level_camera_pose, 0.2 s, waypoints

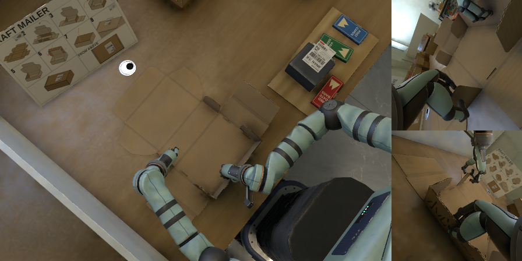R 118 1377 146, 6 100 -5, -86 8 50, 0, tips 14 29 103, 20 41 102, 5 39 104. L -92 1367 202, -19 97 15, -63 0 -78, 16, tips 14 -19 90, 14 -59 92, 5 -36 62. Base. Camera 1422, 0 98 21, 100 0 0
R529844287506600495414508550000t500500500i500500500m500500500 L477842300481597515437500422016t500500500i500500500m500500500 B500500500

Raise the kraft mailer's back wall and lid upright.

R529846287507600495414509550000t501525489i496489494m500494497 L477842301481597515437500422013t500498500i500502499m500500501
